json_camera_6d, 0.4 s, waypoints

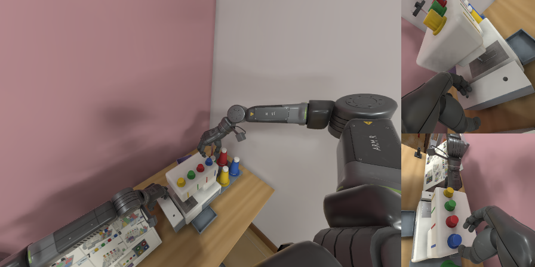R 42 92 616, 0 77 64, -100 6 -7, 34, tips 14 22 124, 24 71 126, 6 71 125, -10 41 66, -21 39 60. L -197 322 629, -14 73 67, -58 49 -65, 54, tips 15 -11 124, 24 -80 125, 6 -81 125, -10 -40 61, -22 -40 55. Base. Camera 780, 0 -77 -64
{"right": {"position": [0.042, 0.092, 0.616], "rotation": [0.090, 0.638, -0.765, -0.996, 0.058, -0.069], "gripper": 0.034, "thumb": [0.014, 0.022, 0.124], "index": [0.024, 0.071, 0.126], "middle": [0.006, 0.071, 0.125], "ring": [-0.010, 0.041, 0.066], "little": [-0.021, 0.039, 0.060]}, "left": {"position": [-0.197, 0.322, 0.629], "rotation": [0.801, 0.483, -0.353, -0.581, 0.486, -0.653], "gripper": 0.054, "thumb": [0.015, -0.011, 0.124], "index": [0.024, -0.080, 0.125], "middle": [0.006, -0.081, 0.125], "ring": [-0.010, -0.040, 0.061], "little": [-0.022, -0.040, 0.055]}, "base": [0.000, 0.000, 0.000]}

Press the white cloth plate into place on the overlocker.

{"right": {"position": [0.042, 0.092, 0.616], "rotation": [0.090, 0.638, -0.765, -0.996, 0.058, -0.069], "gripper": 0.034, "thumb": [0.015, 0.022, 0.124], "index": [0.024, 0.071, 0.126], "middle": [0.006, 0.071, 0.125], "ring": [-0.010, 0.041, 0.066], "little": [-0.021, 0.039, 0.059]}, "left": {"position": [-0.209, 0.319, 0.634], "rotation": [0.818, 0.488, -0.304, -0.536, 0.459, -0.708], "gripper": 0.052, "thumb": [0.015, -0.013, 0.124], "index": [0.024, -0.080, 0.125], "middle": [0.007, -0.080, 0.125], "ring": [-0.010, -0.040, 0.064], "little": [-0.022, -0.040, 0.057]}, "base": [0.000, 0.000, 0.000]}
